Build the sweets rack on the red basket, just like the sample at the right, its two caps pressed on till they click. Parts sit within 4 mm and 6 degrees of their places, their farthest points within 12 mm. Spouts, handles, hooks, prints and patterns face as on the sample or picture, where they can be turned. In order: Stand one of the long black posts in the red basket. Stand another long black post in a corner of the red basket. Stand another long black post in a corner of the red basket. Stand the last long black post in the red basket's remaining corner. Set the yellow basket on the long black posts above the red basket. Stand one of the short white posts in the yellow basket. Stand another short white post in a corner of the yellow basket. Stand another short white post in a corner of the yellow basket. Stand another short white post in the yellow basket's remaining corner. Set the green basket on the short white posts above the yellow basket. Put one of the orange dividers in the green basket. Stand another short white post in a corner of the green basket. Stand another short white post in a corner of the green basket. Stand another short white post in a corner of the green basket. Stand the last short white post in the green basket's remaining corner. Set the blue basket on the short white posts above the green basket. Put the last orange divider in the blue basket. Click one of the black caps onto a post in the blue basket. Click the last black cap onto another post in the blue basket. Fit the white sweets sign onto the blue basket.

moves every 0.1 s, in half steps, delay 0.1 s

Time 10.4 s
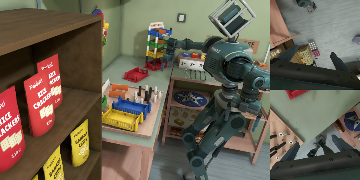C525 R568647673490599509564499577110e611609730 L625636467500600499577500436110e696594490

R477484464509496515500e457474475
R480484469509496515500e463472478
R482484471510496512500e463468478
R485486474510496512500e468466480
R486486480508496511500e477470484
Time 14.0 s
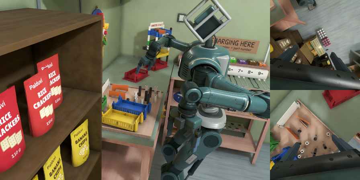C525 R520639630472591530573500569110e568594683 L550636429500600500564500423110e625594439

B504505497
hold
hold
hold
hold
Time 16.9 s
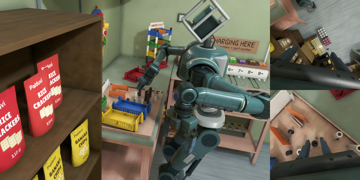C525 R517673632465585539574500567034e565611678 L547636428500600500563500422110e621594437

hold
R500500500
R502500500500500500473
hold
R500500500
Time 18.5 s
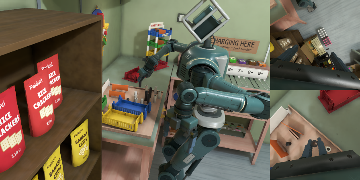C525 R518663650466585540576500565019e580602688 L547636428500600500563500422110e621594437

R500490610500508500500
R500488608500506502500
R500488608502506502500
R502490609502508502500
R502490608500508500500
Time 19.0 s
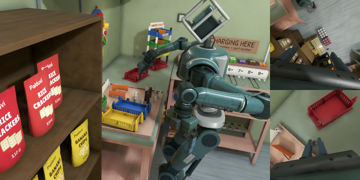C525 R518659682468585543581500559019e602599693 L547636428500600500563500422110e621594437

R502490608500508500500
R500488608500508500500
R502488608498506500500
R502488609500506500500
R501490606500508502500e500492502
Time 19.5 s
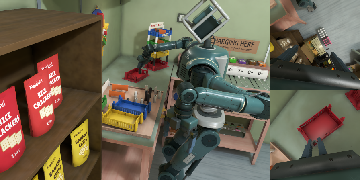C525 R518657711471585544584501554019e608598694 L547636428500600500563500422110e621594437

R501490606500508500500
R500488608502506500500
R502492608502506500500
R501494604500506502500
R500498586500504502500
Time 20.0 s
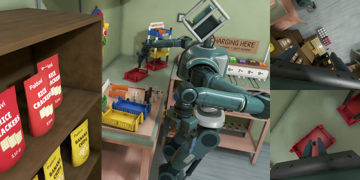C525 R519654737474585546587501549019e605598694 L547636428500600500563500422110e621594437

R500502565
R499512541
R500518520
R499514508
hold
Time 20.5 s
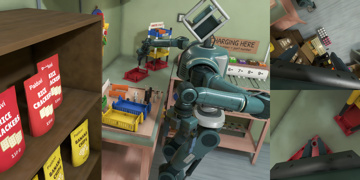C525 R519657752474585546588501547019e599599693 L547636428500600500563500422110e621594437

hold
hold
hold
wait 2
R492502514502502500500
R487504527
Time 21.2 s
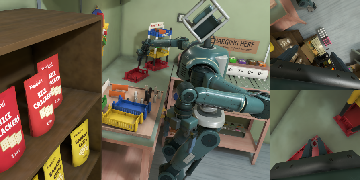C525 R519657753474585547588501547019e598599693 L547636428500600500563500422110e621594437

R487508527
R493508516
R497504507
hold
hold
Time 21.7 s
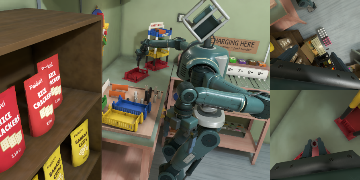C525 R517658757474584547588501547019e594600692 L547636428500600500563500422110e621594437

hold
R500502500
R500506500
R500510500
R500512500
R500512500
R500512500e494498501
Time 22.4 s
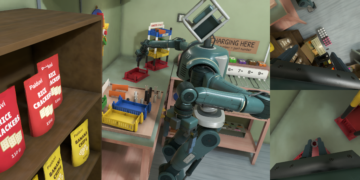C525 R517660757474584547589501547019e593601692 L547636428500600500563500422110e621594437

R500512500e494496501
R502512500
R502512500
R502516500
R500516500
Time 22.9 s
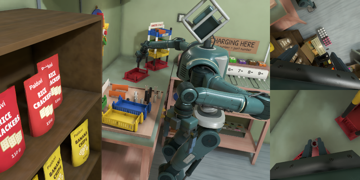C525 R517662757474584547588501547019e593601692 L547636428500600500563500422110e621594437

R500518502
R500520502
R500524502
hold
hold
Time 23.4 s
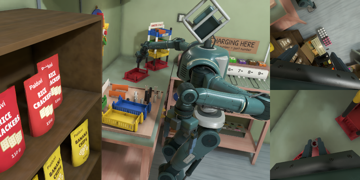C525 R517663757474584548589501546019e592601692 L548637427500600500563500422110e621594437

R500516502
R500508500
R498504500
R498502500500500498515
hold
hold
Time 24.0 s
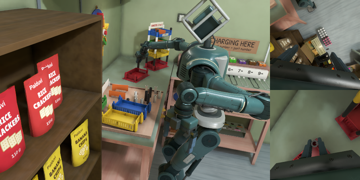C525 R517663757475584547589500546025e592601692 L547636428500600500563500422110e621594437

hold
R500494500
R500478500
R501458496
R502442475498500500500
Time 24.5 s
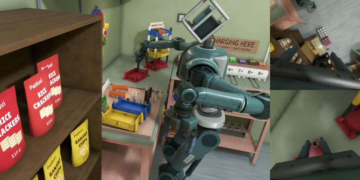C525 R517659757475584547589500546034e593600692 L547636428500600499563500422110e621594437

R503438451498500498500
R506458422496500499500
R508486401496502499500
R510504390495502497500
R510508388495500495500
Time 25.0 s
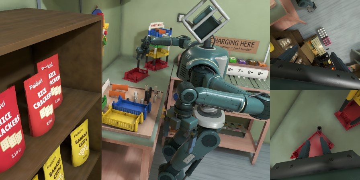C525 R518651736476586545589501546034e604597693 L547636428500600499563500422110e621594437

R510508388495500495500
R510508388493500497500
R511510386491500498500
R511512386491500496500
R509510386491500496500e488496502
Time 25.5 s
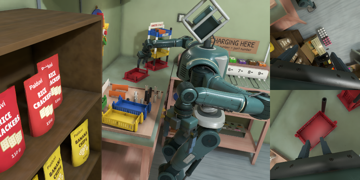C525 R521652710478589541589500546034e607597694 L547636428500600499563500422110e621594437

R507508387493500497500e482494499
R508508389493500497500e473498499
R510510388493498497500e467500498
R510508388493498495500
R510506388493500495500
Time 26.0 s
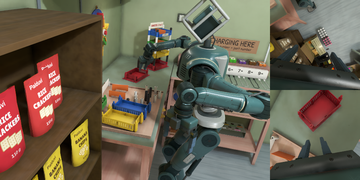C525 R523654677481592535588501547034e600597693 L547636428500600499563500422110e621594437

R510508388493500495500
R510508388493500497500
R510508388493500497500
R510508388493500495500e420500474
R510508388495500495500
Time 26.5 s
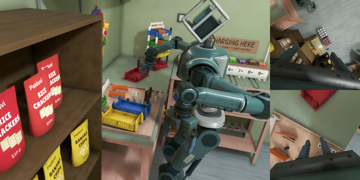C525 R526656648484594530588500547034e582598689 L547636428500600499563500422110e621594437

R510506388495500497500
R510508390493500497500
R509510395493500497500
R508512409
R505512430496500499500
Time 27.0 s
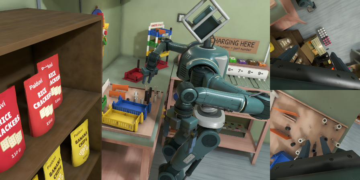C525 R528659620486596526588500547034e560601676 L547636428500600499563500422110e621594437

R503514453e466506470
R503516471
R501512486
hold
hold
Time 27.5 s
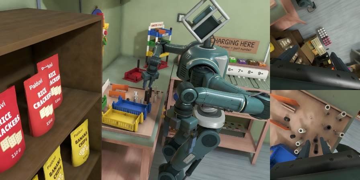C525 R529661612487596525588500547034e555603671 L547636428500600500563500422110e621594437

R500500500
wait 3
R498520500500498502500
R498540500501498504500
R500548500
R500544500
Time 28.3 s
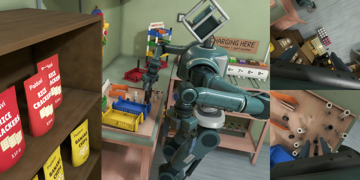C525 R529668612485596525588502547034e555607671 L547636428500600500563500422110e621594437

R500538500
R500530500
R500516500
R500504500
hold
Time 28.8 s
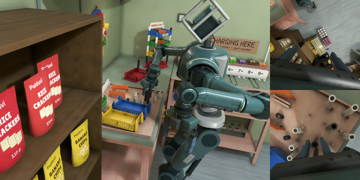C525 R529674612485596525588502547034e556610671 L547636428500600500563500422110e621594437

R500500500500500500473
R500500500
hold
hold
hold
hold
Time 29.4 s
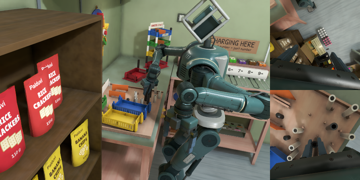C525 R529674612485596525588502547018e556610671 L547636428500600500563500422110e621594437

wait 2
R500480500
R497460507
R486450535
R474456568
R466468590e558464550
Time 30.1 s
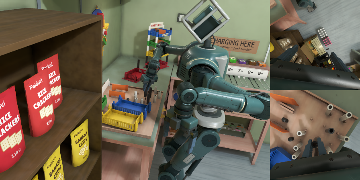C525 R526665619485596525588502548018e560605676 L547636428500600500563500422110e621594437

R461480597
R461484599
R461486599
R462486601
R460488601
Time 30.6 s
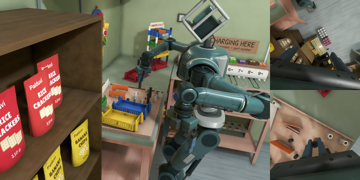C525 R516661645485596525588502547018e576599686 L547636428500600500563500422110e621594437

R461488599502500500500
R461488599
R461488599e516486507
R460488601
R459488597
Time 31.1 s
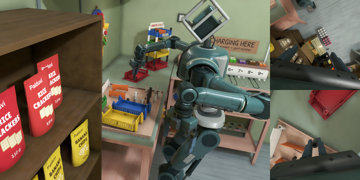C525 R506658672485596525588501548018e582597689 L547636428500600500563500422110e621594437

R459488599
R461488599
R461488599
R463490596
R462494592
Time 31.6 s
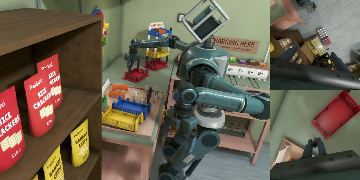C525 R496655698485596525588501547018e579597687 L547636428500600500563500422110e621594437

R466498580502498500500
R473504562
R485514537
R493520518
R497514505
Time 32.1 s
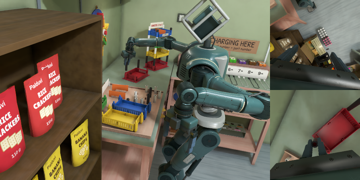C525 R490656712485596525588501548018e572598684 L547636428500600500563500422110e621594437

hold
hold
R500500500500502500500
hold
hold
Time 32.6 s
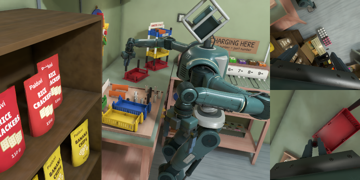C525 R490657713485595526588501547018e571599684 L547636428500600500563500422110e621594437

hold
R502502498
R500504498500498500500
R500508498
R500510498
R500512500
